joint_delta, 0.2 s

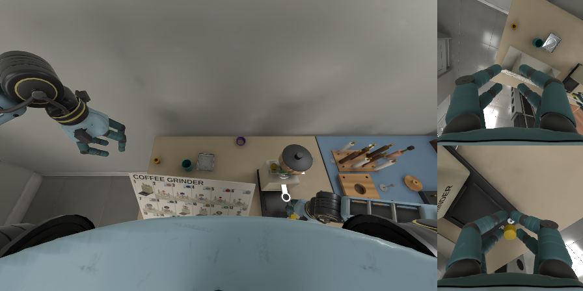R joints 17 80 -88 121 -152 46 24, 179 -318 807, 0 0 -100, -70 -71 0, 3, tips 19 -11 129, 19 7 127, -19 17 130, -19 -18 131. L joints 101 88 -98 137 -88 92 -21, 331 299 1124, 0 0 -100, 34 -94 0, 27, tips 19 22 131, 19 -22 131, -19 -22 131, -19 21 131. Torso joints 843. Base. Head 0 62. Camera 116 0 1525, 47 0 -88, 0 -100 0

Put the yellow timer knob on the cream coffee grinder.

R490478496468480485510499t500500500i500500500m500489496r500511496 L500500500500500500500501t500500500i500500500m500500500r500500500 E500500
